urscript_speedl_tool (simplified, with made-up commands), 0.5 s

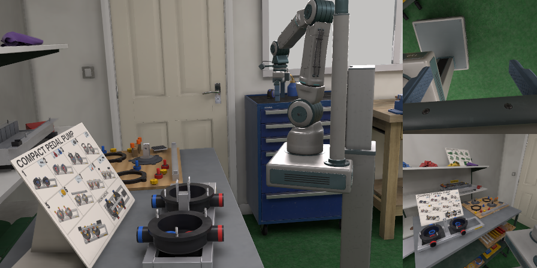R 357 283 1961, 0 100 0, 37 0 93, 110. Base. Camera 1399, -1 22 98, 100 4 0

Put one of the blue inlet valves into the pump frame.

speedl(in_tool([0.000, 0.000, 0.000, 0.00, 0.00, 0.00]), a=5)
rq_move(0)
set_base([0.120, 0.016, 0.529])
